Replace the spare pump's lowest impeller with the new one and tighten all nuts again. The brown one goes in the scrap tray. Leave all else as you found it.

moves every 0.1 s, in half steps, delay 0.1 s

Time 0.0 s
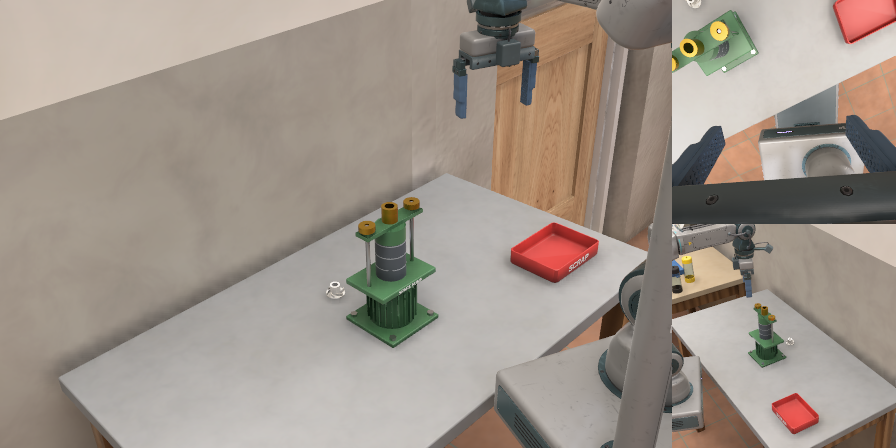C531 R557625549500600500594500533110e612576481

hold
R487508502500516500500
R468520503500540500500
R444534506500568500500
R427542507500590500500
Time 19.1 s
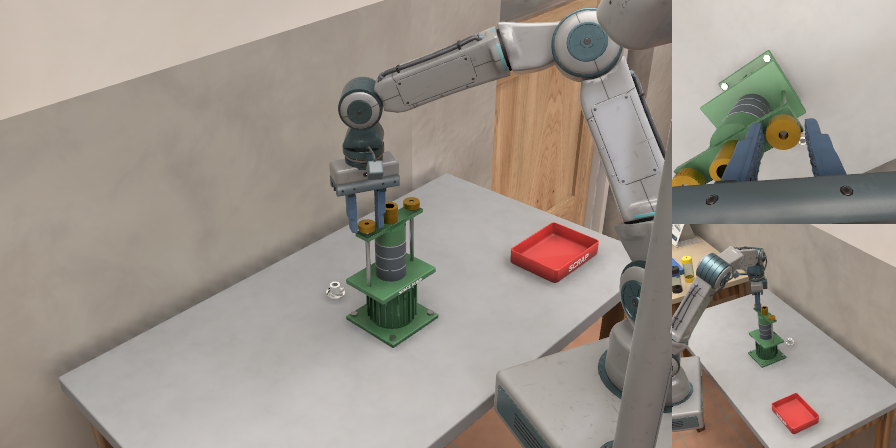C531 R503675544500600500401500484037e586593529

R502498501500622500500
R500500500501620498500
R500500500501620498500
R500500500500620500500
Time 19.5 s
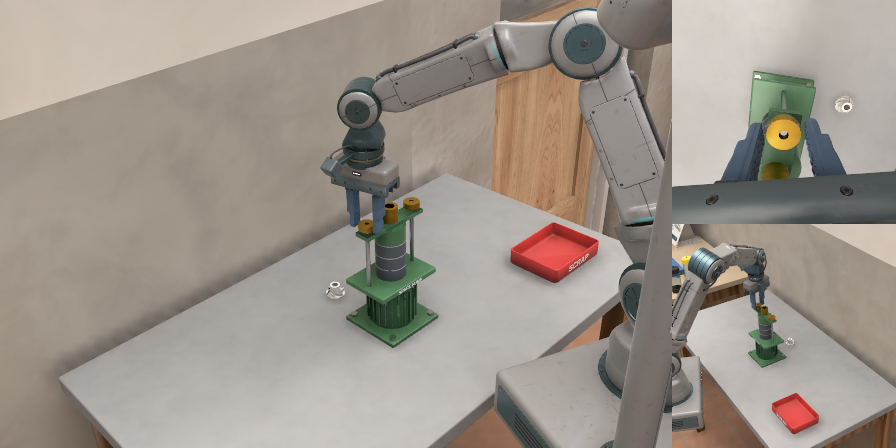C531 R503675544500600500423500564037e583589522

R500498500500620500500
R500500500500620500500
R500500500500622500500
R501500498500622500500
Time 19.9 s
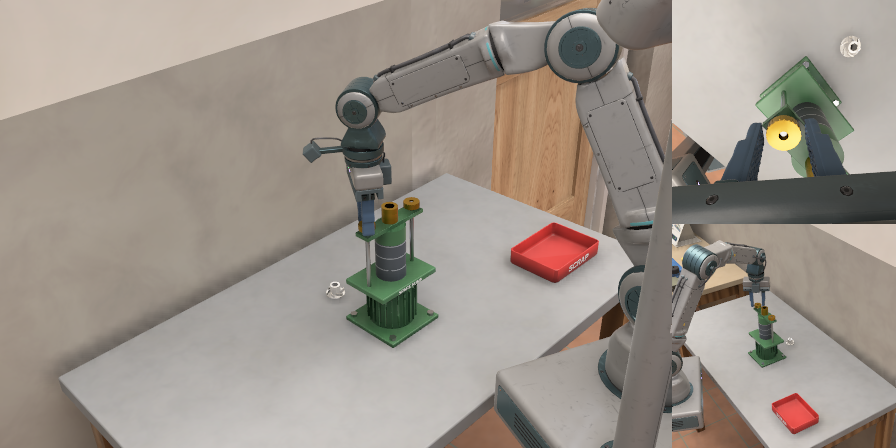C531 R503675544500600500498500600037e581588516

R502500499498620499500
R500500500498620499500
R500500500500620500500
R500500500500620500500
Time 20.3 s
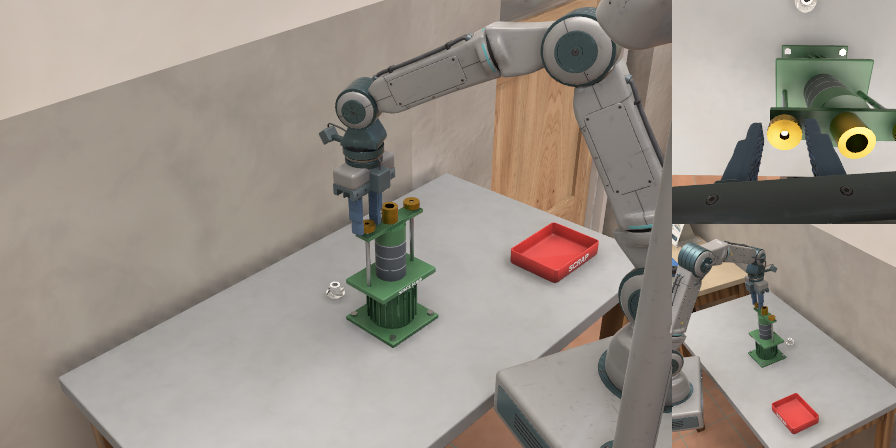C531 R503675544500600500574500567037e579587511

R500500500500620500500
R500500500500622500500
R500500500500622500500
R500500500500620500500
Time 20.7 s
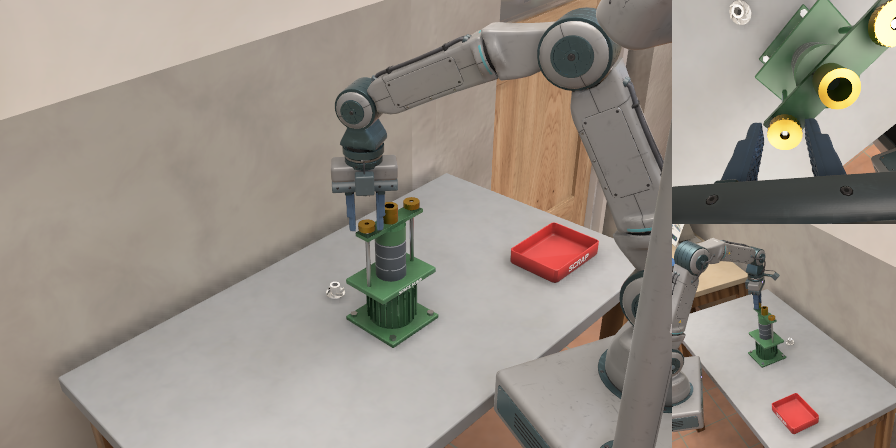C531 R503675544500600500599500487037e577586507

R500500500500594500463e495500494
R500500500500550500500
hold
hold
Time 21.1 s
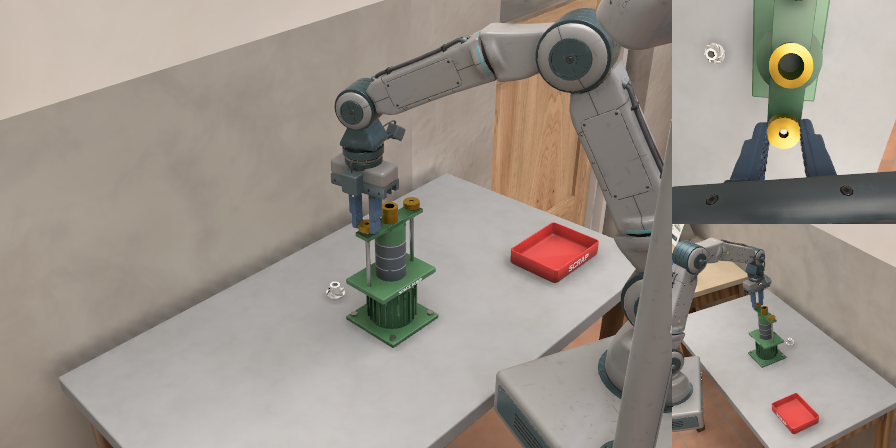C531 R503675544500600500578500438027e576586506

R501500502500474500500
R501498502500428500500
R499498502500394500500
R499498502500380500500
